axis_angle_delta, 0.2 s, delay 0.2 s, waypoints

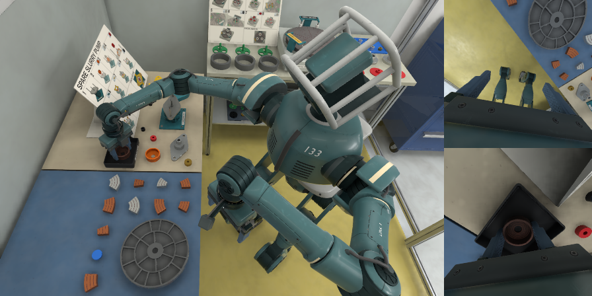R 503 -467 20, 0 0 -100, -95 -30 0, 55. L 413 56 247, 0 0 -100, 0 -100 0, 110. Base. Camera 627 235 889, -42 -45 -79, -79 61 8

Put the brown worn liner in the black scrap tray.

right position: 0.0 0.0 -0.2; gripper: 6.9
left position: 0.0 0.0 0.0
base: 0.0 0.0 0.0
